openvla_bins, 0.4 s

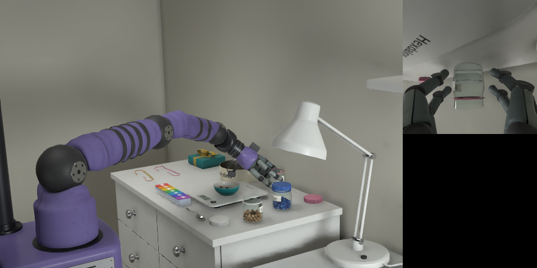R 245 149 1968, 79 60 11, 2 -21 98, 76, tips 19 -46 147, 18 46 147, -18 46 147, -18 -45 147. Camera 1426, -4 -98 -21

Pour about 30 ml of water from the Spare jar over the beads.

132 128 125 128 129 128 154 128 128 128 128 128 128 128 128 128 128 128 128
